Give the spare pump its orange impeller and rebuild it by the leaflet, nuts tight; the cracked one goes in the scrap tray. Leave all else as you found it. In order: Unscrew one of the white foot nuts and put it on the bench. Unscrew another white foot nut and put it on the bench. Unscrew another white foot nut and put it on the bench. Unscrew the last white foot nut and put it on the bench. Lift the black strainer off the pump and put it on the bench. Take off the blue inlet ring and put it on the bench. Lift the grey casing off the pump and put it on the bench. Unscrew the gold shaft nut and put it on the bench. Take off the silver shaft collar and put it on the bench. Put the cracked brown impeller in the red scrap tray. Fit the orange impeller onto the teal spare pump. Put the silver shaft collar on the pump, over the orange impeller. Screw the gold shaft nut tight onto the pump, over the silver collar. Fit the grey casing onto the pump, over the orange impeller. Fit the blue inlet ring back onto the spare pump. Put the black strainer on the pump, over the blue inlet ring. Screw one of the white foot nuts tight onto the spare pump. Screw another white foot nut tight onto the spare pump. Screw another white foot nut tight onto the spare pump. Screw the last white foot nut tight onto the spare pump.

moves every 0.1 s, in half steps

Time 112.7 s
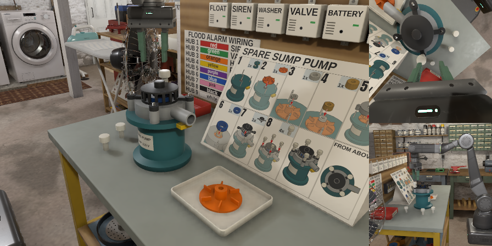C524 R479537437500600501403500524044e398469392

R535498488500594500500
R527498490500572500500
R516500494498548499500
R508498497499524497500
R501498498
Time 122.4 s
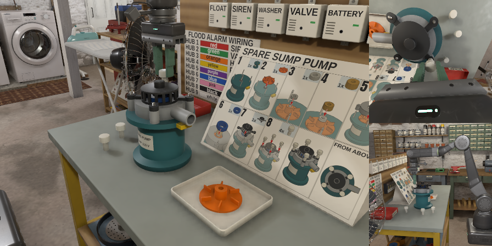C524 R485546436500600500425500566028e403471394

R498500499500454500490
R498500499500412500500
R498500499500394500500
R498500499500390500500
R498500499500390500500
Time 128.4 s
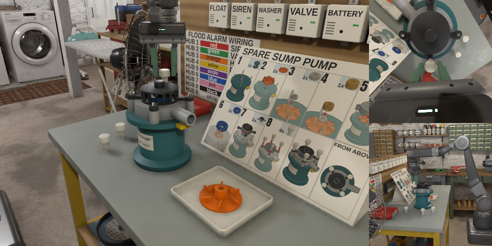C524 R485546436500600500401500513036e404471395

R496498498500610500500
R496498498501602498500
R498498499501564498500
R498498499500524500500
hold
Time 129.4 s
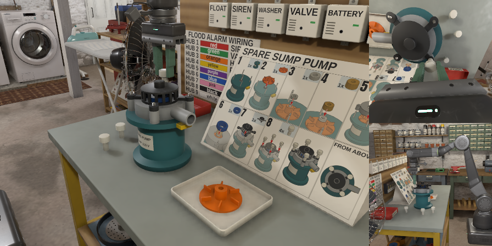C524 R485547436500600500425500566029e404471395

hold
hold
R496498498500494500500
R496498498500454500500
R496498498500412500490
R496498498500394500500
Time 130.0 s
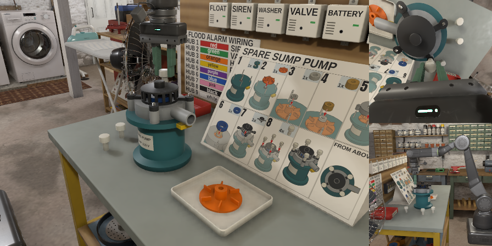C524 R485547436500600500407500538028e404471395

R496498498500390500500
R498498499500390500500
R498498499500388500500
R498498499500388500500
R498498499500390500500
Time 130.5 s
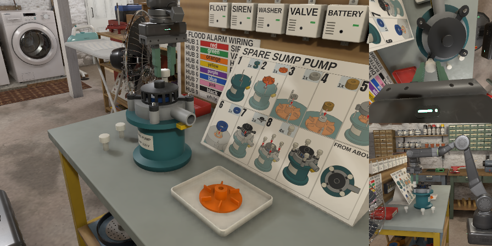C524 R485547436500600500420500440028e404471395

R498498499500390500500
R498498499500390500500
R498498499502390501500
R496498498500390500500
R496498498500390500500
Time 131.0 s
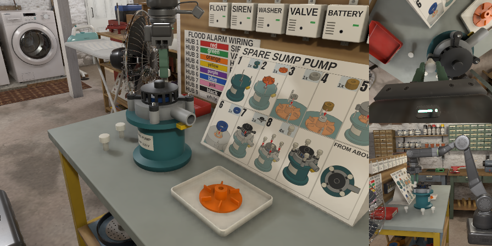C524 R485547436500600500510500401028e403471394

R498498499500388500500
R498498499500388500500
R498498499500390500500
R498498499500390500500
R496498498500390500500
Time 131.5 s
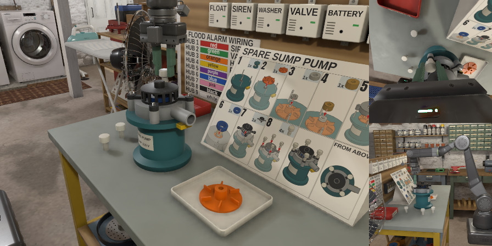C524 R485546436500600500586500449028e404471395

R496498498500390500500
R498498499500390500500
R498498499500390500500
R496498498500388500500
R496498498500388500500
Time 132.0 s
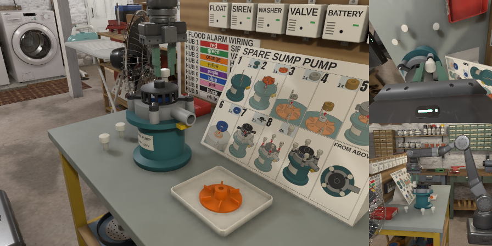C524 R485546436500600500582500557028e403471394

R496498498500390500500
R498498499500390500500
R498500499500390500500
R496500498500390500500
R496500498500396500510
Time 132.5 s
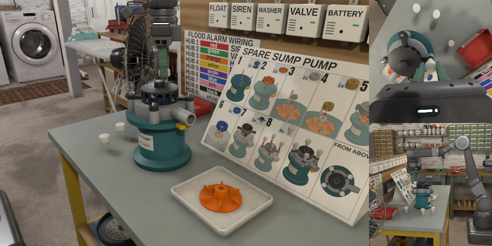C524 R485546436500600500493500600028e403471394

R496500498500434500508
hold
R498498499
R500498500500508500500
R499498497500544500500
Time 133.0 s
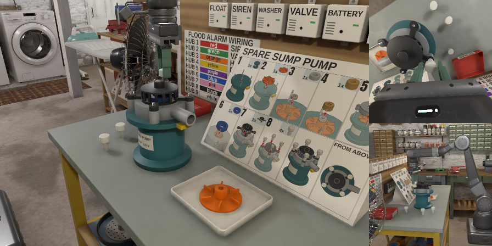C524 R485546436500600500466500594036e403471394

R499498497500584500500
R498498499500602500500
R498500499500606500500
R498500499500606500500
R496498498500606500500
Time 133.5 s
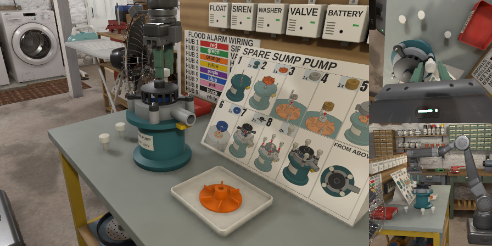C524 R485547436500600500553500585036e404471394

R498498499500606500500
R498498499500606500500
R498498499500606500500
R496498498500600500500
R498498499500562500500
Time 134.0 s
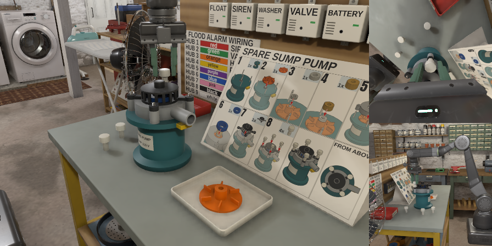C524 R485546436500600500599500512036e403471394

R498498499500522500500
hold
R498500499500500500464
hold
hold
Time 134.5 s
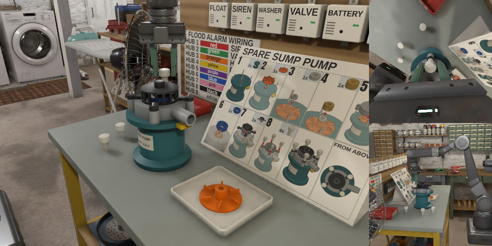C524 R485547436500600500600500494036e404471395

hold
hold
hold
R496498498500492500500
R496498498500456500500
R496498498500416500500
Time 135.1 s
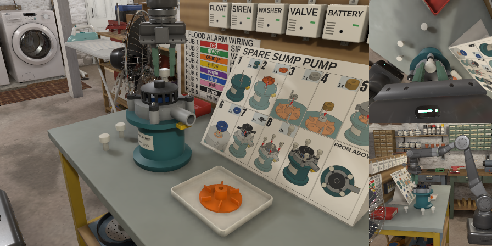C524 R485547436500600500600500507028e403471394

R497498496500398500500
R499498497500394500500
R498498499500394500500
R498498499500394500500
R498498499500394500500
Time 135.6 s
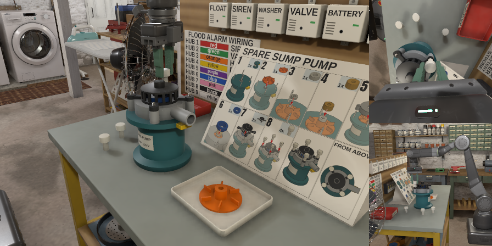C524 R485547436500600500550500587028e404471394

R498498499500394500500
R498498499500394500500
R498498499500400500500
R497494496500438500500
R497492496500478500500
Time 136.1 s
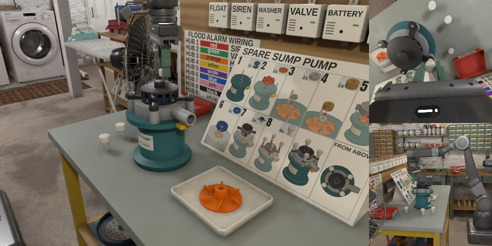C524 R485546436500600500467500594028e404471394

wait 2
R498498499
hold
R498494499
R498478499
R496462498501502498500
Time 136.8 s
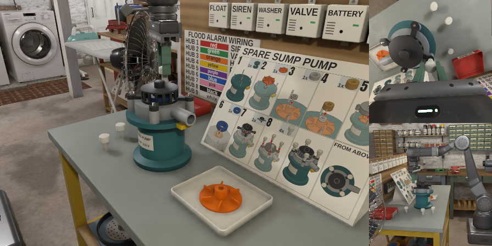C524 R485545436500600500465500594028e403471394

R486456491501520498500
R474460485500544500500
R458474476500570500500
R447490468499594502500
R438498462500606500500
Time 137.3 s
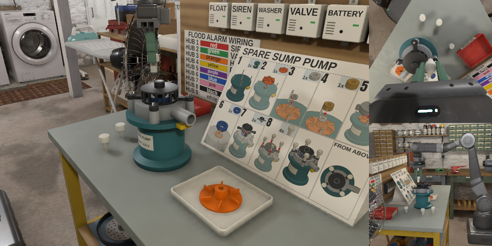C524 R477536431500600500515500599028e395467388

R438502462500610500500
R436504463500612500500
R437510464501612503500
R437522464501612503500
R437540464499612502500
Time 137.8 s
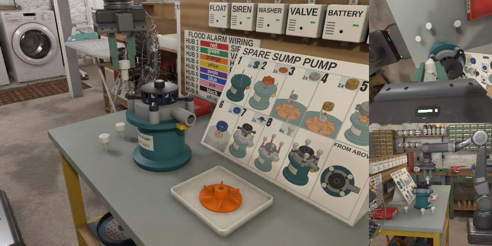C524 R460539421500600501593500537028e380464377

R443570466498604499500
R450598470500592500500
R457616475500578500500
R464620478500568500500
R467618480500560500500
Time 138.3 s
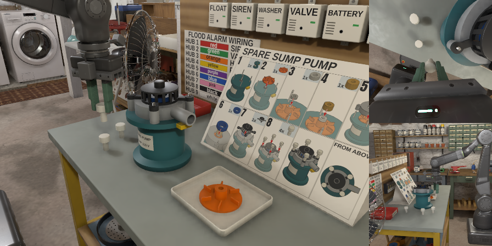C524 R447566413500600500590500457028e376463374

R471610482500554500500
R477590487500538500500
R486568493500522500500
R493548497502512501500
R498532499
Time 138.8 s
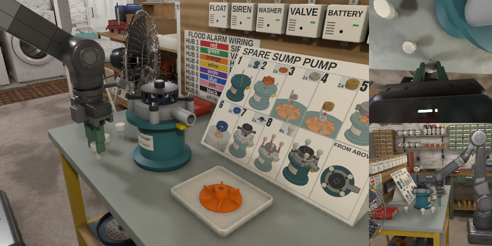C524 R442588410500600500573500431028e384464381

R500516500
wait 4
R500500500
R500502500
hold
hold
R500502500500500500511
hold
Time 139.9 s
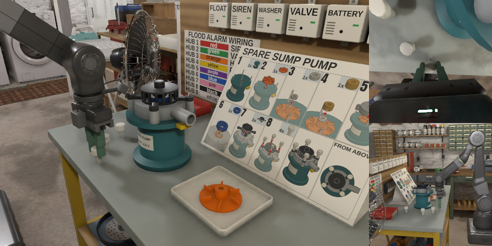C524 R442590411500600500572501431028e385465382

hold
hold
R500500500
hold
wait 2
R500478500
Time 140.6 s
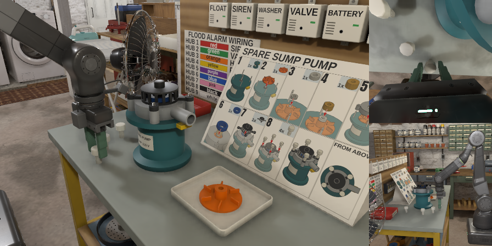C524 R442591411500600500572501431039e385465382

R500456500
R504442500
R511434501
R526414506
R540396508
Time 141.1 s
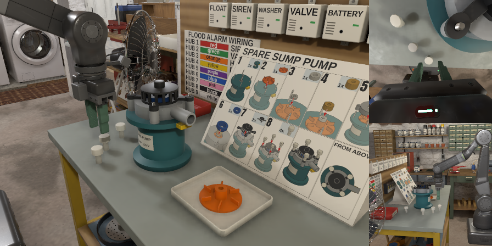C524 R446571411500600501572501431039e377464375

R551386509
R562384509
R574390513
R585404516
R600436518
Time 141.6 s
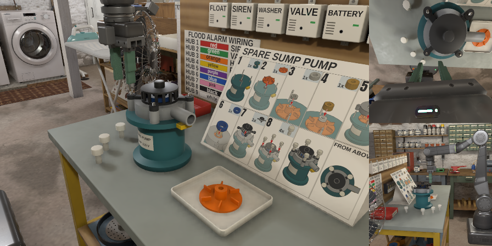C524 R466542415500600501572501431039e381464377

R606466519
R590488516
R561498511
R529500505
hold
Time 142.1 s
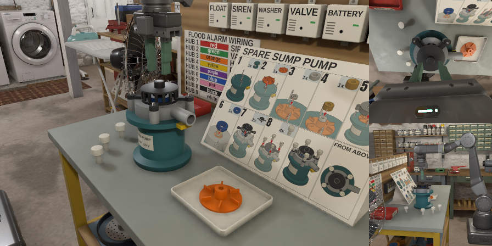C524 R483540418499600500572501431039e397467386

hold
hold
hold
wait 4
R497516501
R497534501
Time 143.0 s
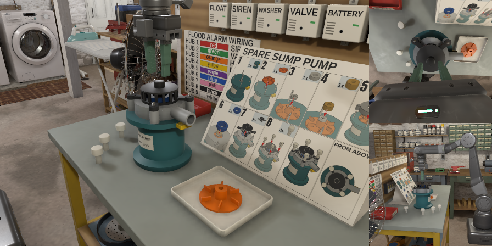C524 R483542418500600500572501431039e397467386

R498540499
R498534499
R498520499
hold
hold
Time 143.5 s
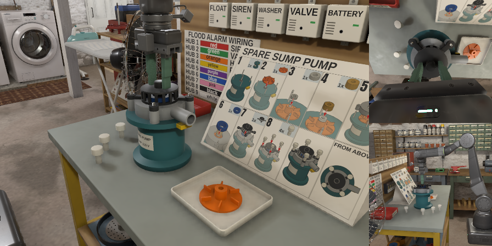C524 R483548418500600500572501431039e399468386

R498498499499500497461
hold
R498498499500500500500
hold
R498500499
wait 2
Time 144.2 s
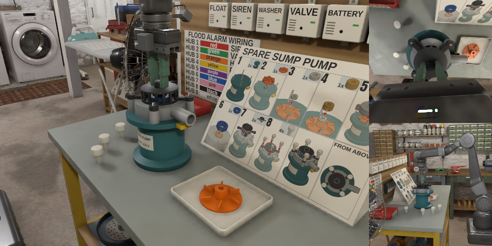C524 R483548418500600500573500431024e398468386

R497480501
R496462500
R493450501
R486450507
R462464524
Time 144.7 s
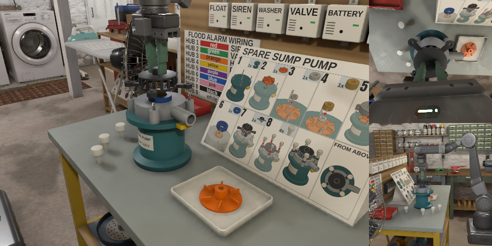C524 R481539419500600500573500431024e396467385

R434480542
R412492556
R399502563
R399522563
R406542559
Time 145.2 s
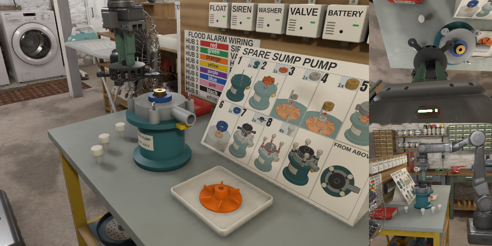C524 R459539433501600500573499431024e383465382

R414562555
R420576553
R423582550
R423582550
R424584548
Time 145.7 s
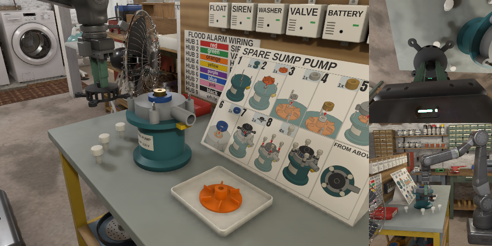C524 R437559448501600500572499431024e380465384

R427586547
R436588541
R450588532
R470576517
R488562507
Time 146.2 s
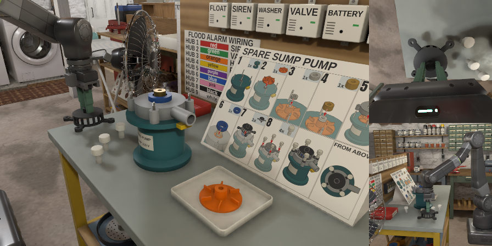C524 R422582457500600500573499431024e382467396

R496544503
R498530499
R499514497
hold
R501500498
hold
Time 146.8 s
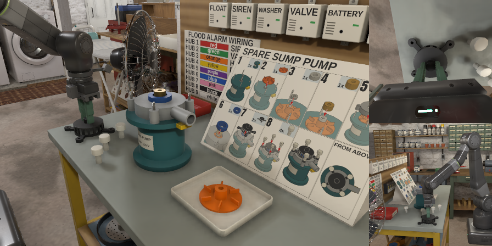C524 R422589458500600500572500431024e383468401

R500500500500500500511
hold
hold
hold
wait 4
R502500496
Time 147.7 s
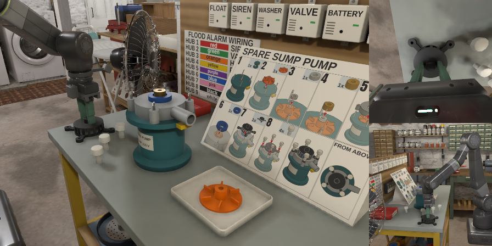C524 R422589458500600500572500431035e383468401

hold
hold
hold
R501480498
R501460498
R508448493
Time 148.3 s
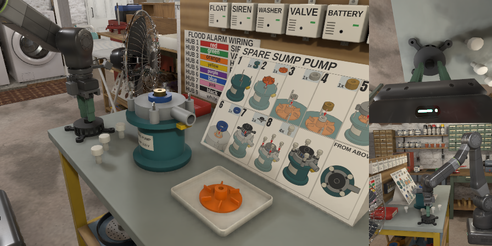C524 R422585458500600500572500431035e382467398

R520444485500500500537
R543438470
R564432457
R575426449
R578424446500500500500
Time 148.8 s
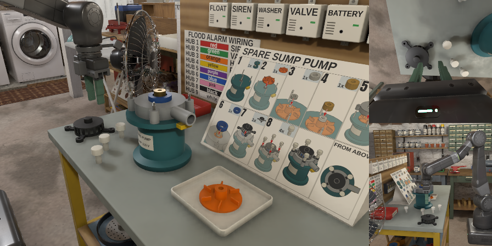C524 R435568449500600500572500431050e382465388

R581422445
R584424445
R586428444
R589436443
R594458436
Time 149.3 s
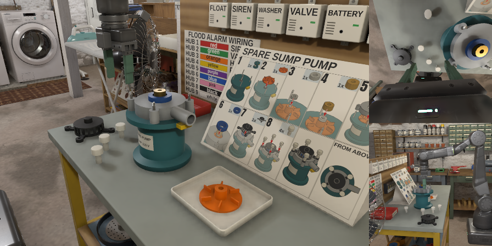C524 R458548434500600501573501431072e384465383

R600480434
R597494435
R586500444
R561510460
R535520477
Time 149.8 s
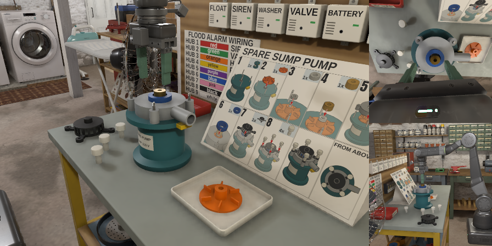C524 R481546419499600501573501431072e397467386

R514514489
hold
hold
hold
hold
hold
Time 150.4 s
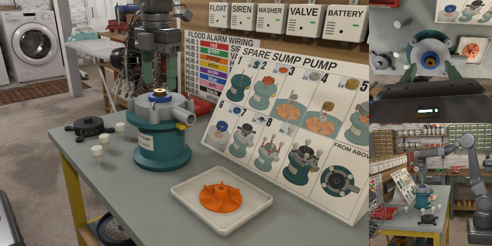C524 R483548418500600500573500431072e398468386

hold
R496500500
hold
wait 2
R500516500
R500532500
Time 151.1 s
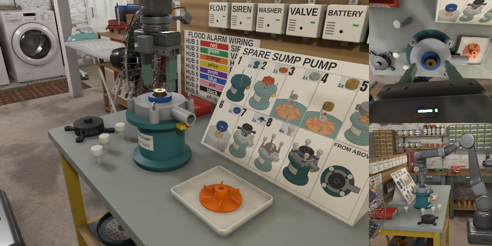C524 R483551418500600500573500431072e399468387

R498538499
R498532499
R498518499
hold
hold
R498498499500500500460
